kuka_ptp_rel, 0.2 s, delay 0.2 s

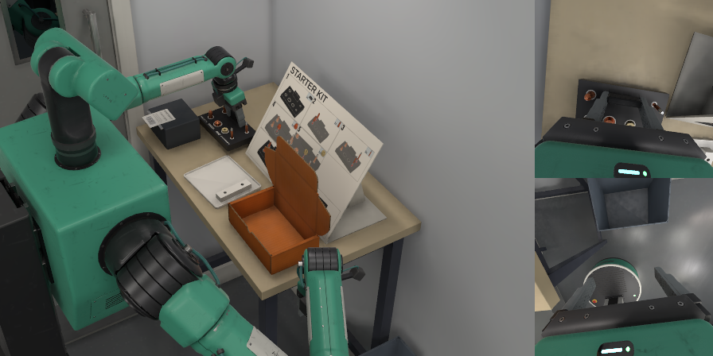R joints 31 41 -56 113 -132 95 -123, 460 -197 4, 0 0 -100, 0 -100 0, 110. L joints 45 46 -36 63 56 -78 1, 701 536 51, 21 0 -98, -1 -100 0, 55. Torso joints 745. Base. Camera -272 -1095 1436, 42 63 -65, 83 -56 0

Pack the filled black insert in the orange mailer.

L: PTP_REL {A1 -1.12, A2 2.59, A3 1.16, A4 8.02, A5 1.13, A6 -3.86, A7 4.20}
L: GRIP(39.6)
